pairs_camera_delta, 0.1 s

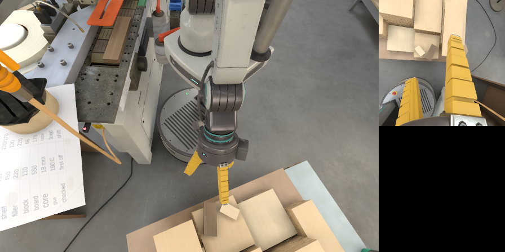R 63 142 459, 0 83 56, -73 39 -56, 101. Camera 1039, 3 -44 -90

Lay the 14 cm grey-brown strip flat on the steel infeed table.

position x=+29 y=+34 z=+6 rotation rx=+0.6 ry=-6.1 rz=-5.9
